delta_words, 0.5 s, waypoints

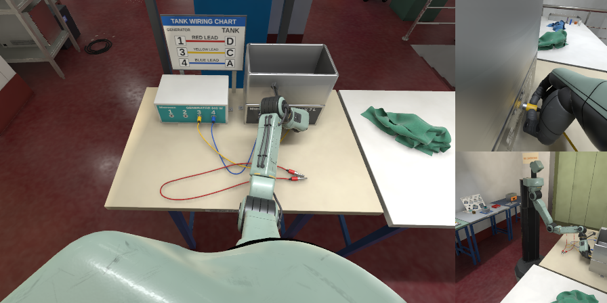R 262 701 653, -3 87 50, 99 8 -7, 1, tips 20 41 128, 24 69 130, 8 54 76, -13 51 67. Base. Head 39 55. Camera 742, 0 81 58, 100 0 0

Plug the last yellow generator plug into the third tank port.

R near 4 tipaway 0 close 1t504519491i504481489m500501499r500499500 B500500501
